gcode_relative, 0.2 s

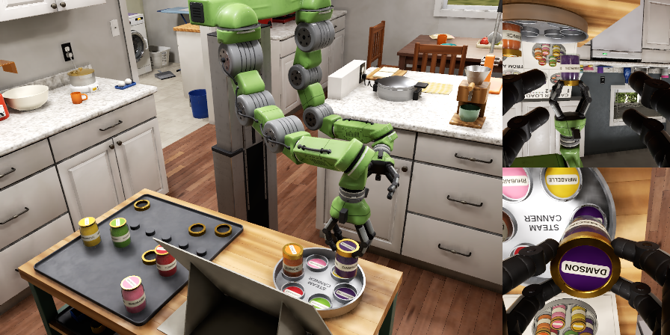R 610 -374 172, -1 0 -100, 99 14 -1, 40, tips 19 -29 146, 18 27 146, -18 27 145, -18 -28 146. L 516 -58 158, 39 -85 -35, 91 41 0, 68, tips 19 42 147, 18 -42 147, -18 -41 147, -18 42 147. Base. Camera 1075 -1181 883, -62 63 -46, 73 68 -5

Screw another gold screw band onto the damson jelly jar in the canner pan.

T1 G91 G1 X0.7 Y-0.5 Z-15.3 A-0.1 B0.2 C2.1 S25.1
